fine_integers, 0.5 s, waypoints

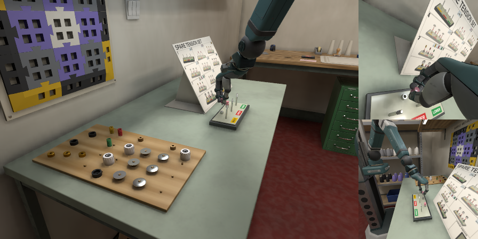R 452 -426 80, 0 0 -100, 65 -76 0, 4, tips 15 36 124, 24 55 125, 6 56 125. Base. Camera 316 395 375, 32 -85 -42, -93 -36 0
45220,-42644,7956,-29403,-10949,-36,413,1516,3633,12397,2389,5474,12492,607,5619,12489,0,0,0

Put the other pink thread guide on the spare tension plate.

45117,-42566,5449,-29400,-10969,-33,0,1551,4558,12095,2261,4979,12296,580,5115,12278,25,0,-6
